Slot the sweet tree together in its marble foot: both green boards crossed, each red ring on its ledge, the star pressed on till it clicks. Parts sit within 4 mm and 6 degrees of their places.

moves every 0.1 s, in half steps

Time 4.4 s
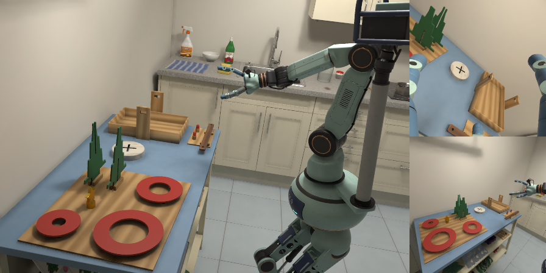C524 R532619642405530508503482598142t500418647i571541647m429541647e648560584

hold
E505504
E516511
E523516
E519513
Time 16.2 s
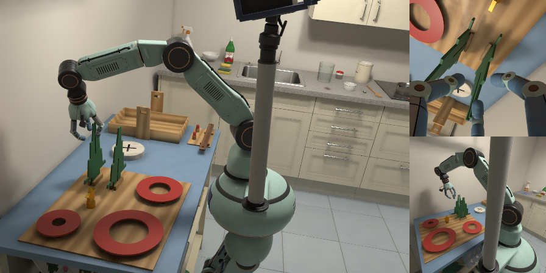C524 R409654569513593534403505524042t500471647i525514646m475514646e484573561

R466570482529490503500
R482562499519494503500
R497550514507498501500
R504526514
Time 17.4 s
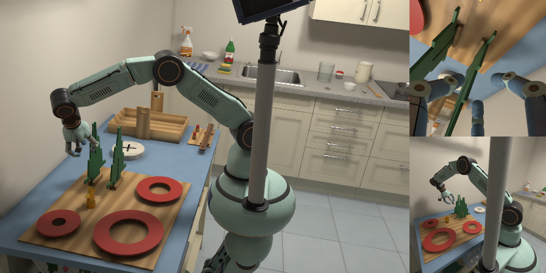C524 R405668569510587548402500520042t500471647i525514646m475514646e478581557

E526606
E522589
E514556
hold
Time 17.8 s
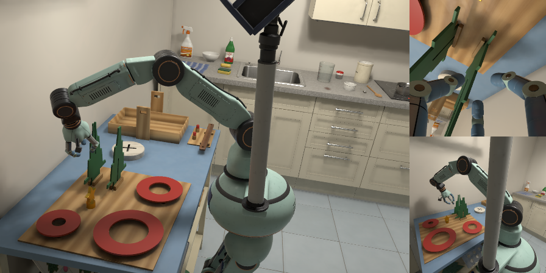C524 R405668569510587548402500520042t500471647i525514646m475514646e478581557

hold
hold
hold
hold
hold
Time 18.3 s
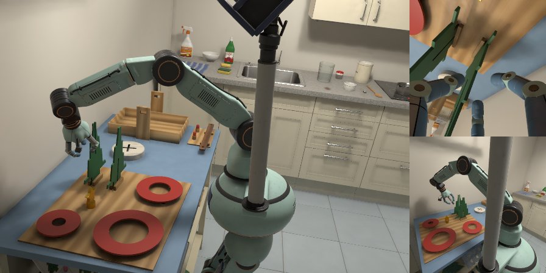C524 R405668569510587548402500520042t500471647i525514646m475514646e478581557

R502514508
R502530516
R503544526
R504554532
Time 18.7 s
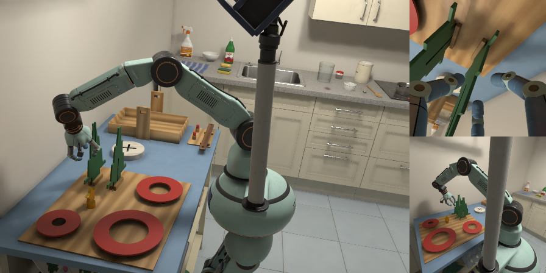C524 R406675574510587548402500520042t500471647i525514646m475514646e477582558

R506556532
R505554530t500505500i496498500m504498500
R504544524
R504532517t500505500i496498500
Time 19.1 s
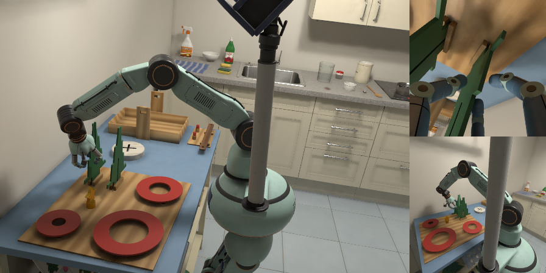C524 R407686579510587548402501520035t500476647i522513646m478513646e474586561

R502516510t500503499i496498499m503498499
Rt500512496i486492494m514492494
Rt500504499i495497499m504497499
Rt500509496i489494495m511494495
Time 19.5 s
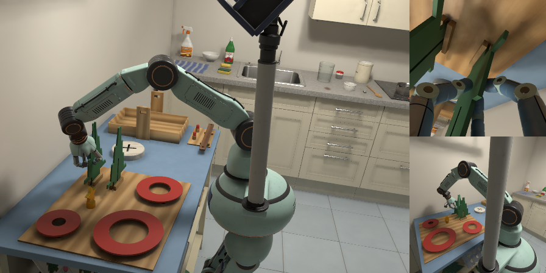C524 R407687580510587548402500520017t500483644i513508644m486508644e474586561

Rt500500502i502501503m498501503
Ri501501503m498501503
Rt500493503i502501504m497501504
Ri498499501m501499501
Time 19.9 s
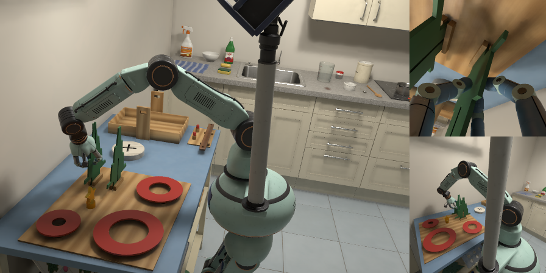C524 R407687580510587548402500520018t500483646i514508646m485508646e474586561

Ri496498500m503498500
Ri496497500m504498500
Ri496497500m504498500
Ri496497500m504498500
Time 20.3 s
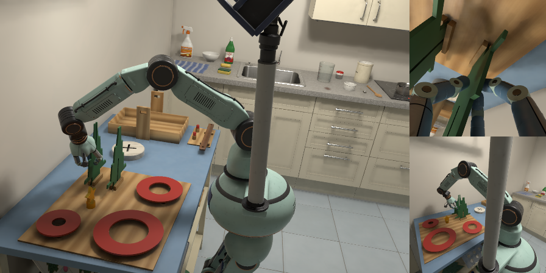C524 R407687580510587548402500520014t500479647i509505647m489506646e474586561

Ri495497500m504498500
Ri495498500m504498500
Ri496498500m504498500
Rm505498500
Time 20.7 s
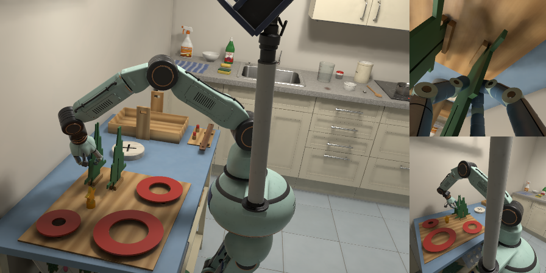C524 R407687580510587548402500520009t500479647i506503647m492504647e474586561

Rt500508497i489494493m510494494
Rt500521490i474485479m525486480
Rt500501500i498500499m503499499
Rt500509496i482492489m517493490
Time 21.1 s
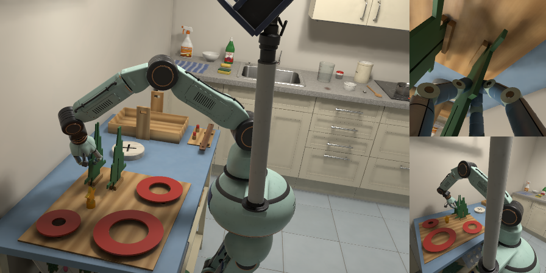C524 R407687580510587548402500520004t500483646i505501647m493502647e474586561

Rt500521488i469484473m530485475
Rt500530480i461479458m538480460
Ri462480458
Ri462480458m538481460
R502500500
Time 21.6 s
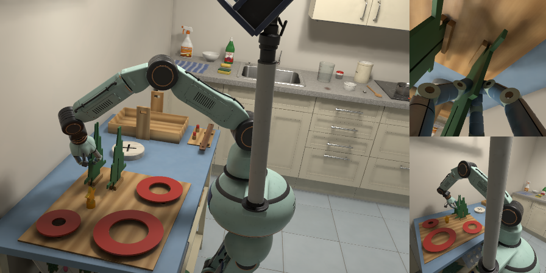C524 R407688580510587548402500520001t500485645i504500646m495500646e474586561

hold
hold
hold
R502480500
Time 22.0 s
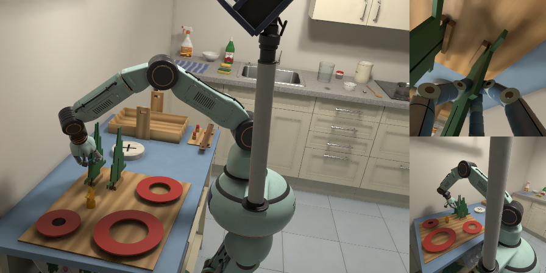C524 R407687580510587548402500520000t500485645i504501646m495501646e474586561

R502454501
R505428505
R508416515
R513422542502498500500t500527482
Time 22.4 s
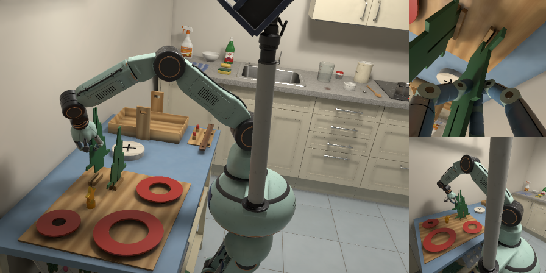C524 R408671583509587548402500520000t500485644i504501646m495501646e479579563

R518440572501496498500
R519458592500496498500
R521474600500494498500
R522478602502494500500
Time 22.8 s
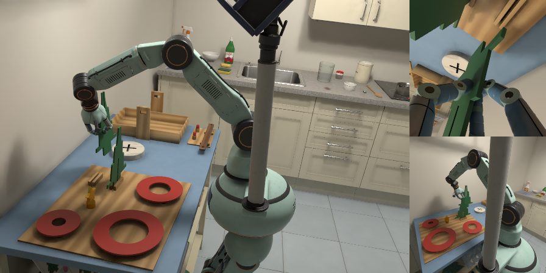C524 R412664600509587548401501516000t500485644i504501646m495501646e485571571

R524478601502494500500
R529472598501492498500
R534466593501488498500
R538472592501486498500
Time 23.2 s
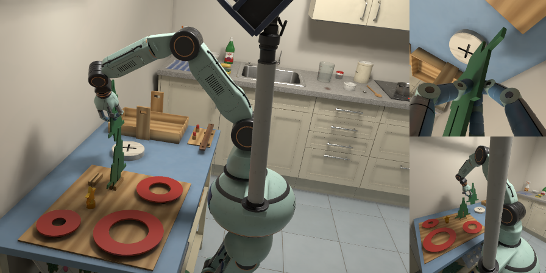C524 R419657625505587549400502508000t500485644i504501646m495501646e492565580

R540488591501486498500
R538518585501486498500
R534548578501488498500
R528566563501490498500
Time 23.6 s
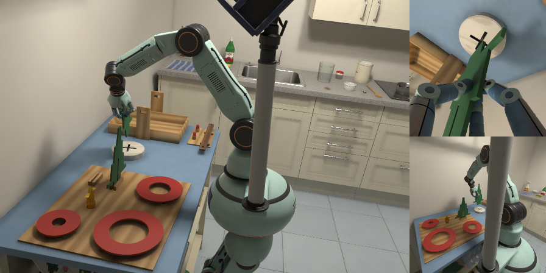C524 R426661642502587550400503499000t500485644i504501646m495501646e496563588

R523572552502492500500
R514566530500494500500
R504550509
R502528500
